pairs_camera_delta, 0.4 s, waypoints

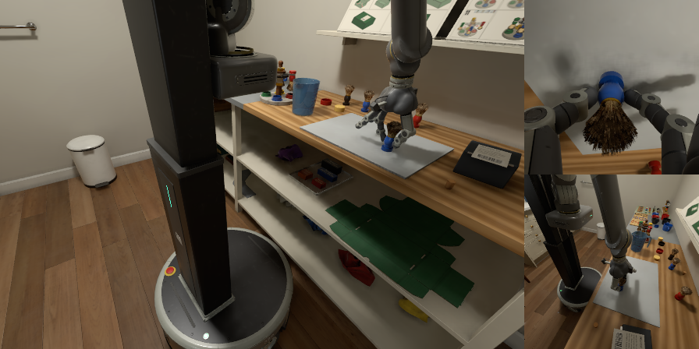R 427 -121 802, 15 79 60, -36 -52 77, 31, tips 0 -29 176, 30 120 161, 0 25 178, -30 125 157. Base. Camera 1226, 3 -84 -55

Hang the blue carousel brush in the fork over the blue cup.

grip=-18 thumb thumb_x=+0 thumb_y=+8 thumb_z=-3 index index_x=+0 index_y=-2 index_z=+2 middle middle_x=+0 middle_y=-13 middle_z=-4 ring ring_x=+0 ring_y=-7 ring_z=+6 | base forward=+0 left=+0 turn_left=+0.0
